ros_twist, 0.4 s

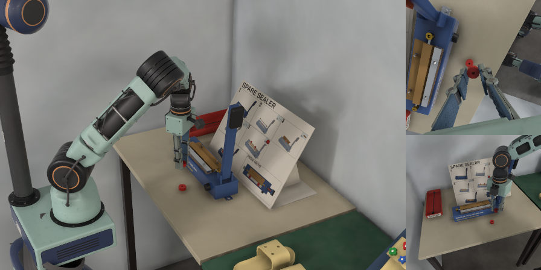R 431 131 929, 0 0 -100, -84 -55 0, 25. Camera -348 -1347 1979, 44 75 -50, 87 -50 0

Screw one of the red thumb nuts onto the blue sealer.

twist: {linear: {x: 0.082, y: 0.049, z: 0.000}, angular: {x: -0.01, y: 0.00, z: 1.79}}
gripper: {position: 0.000}
